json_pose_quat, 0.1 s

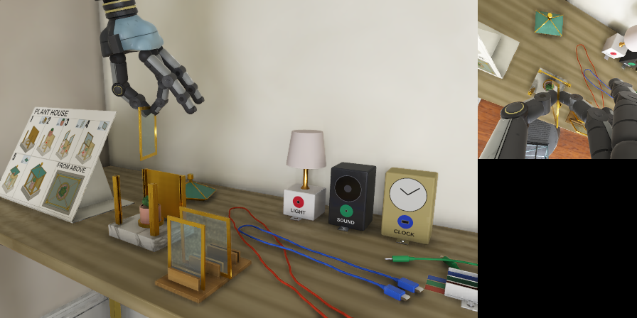R 706 -2 284, 30 -7 -95, 16 -98 12, 0, tips 0 -11 175, 30 98 176, 0 10 177, -30 98 176. Camera 66 -447 318, 92 35 -19, 36 -93 0
{"arm": {"position": [0.706, -0.002, 0.284], "rotation": [0.050, 0.984, 0.088, 0.148], "gripper": 0.000, "thumb": [0.000, -0.011, 0.175], "index": [0.030, 0.098, 0.176], "middle": [0.000, 0.010, 0.177], "ring": [-0.030, 0.098, 0.176]}}

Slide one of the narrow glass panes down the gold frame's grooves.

{"arm": {"position": [0.712, 0.019, 0.283], "rotation": [0.061, 0.987, 0.014, 0.148], "thumb": [0.000, 0.002, 0.169], "middle": [0.000, -0.010, 0.167]}}
